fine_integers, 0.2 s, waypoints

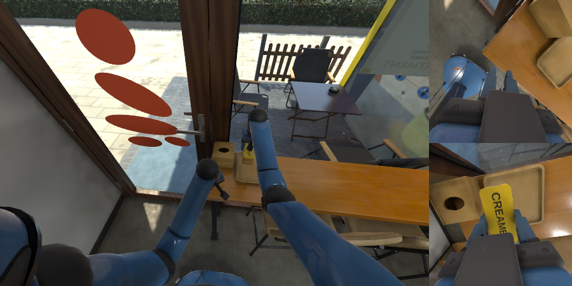R 683 -98 1105, 15 1 -99, -1 -100 -1, 54. L 475 59 1063, 27 -4 -96, 53 -83 18, 19. Base. Camera 110 8 1741, 67 8 -73, 12 -99 0
68333,-9848,110478,-31274,88,-2309,5401,47515,5927,106304,28762,8619,3760,1908,0,0,0

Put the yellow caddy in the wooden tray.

68467,-9733,110047,-31282,86,-2319,4442,47469,5994,106326,28753,8619,3763,1908,-5,8,0
